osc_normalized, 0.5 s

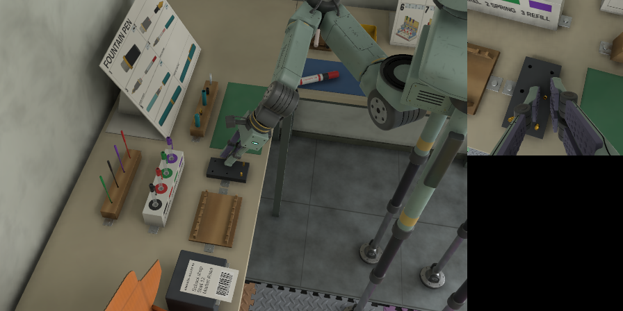R 600 192 822, 45 23 -86, 45 -89 0, 14. Camera 273 958 1865, 24 -58 -78, -93 -38 0

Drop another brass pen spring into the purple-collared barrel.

[0.000, 0.000, 0.000, -0.005, 0.012, 0.014, 1.00]
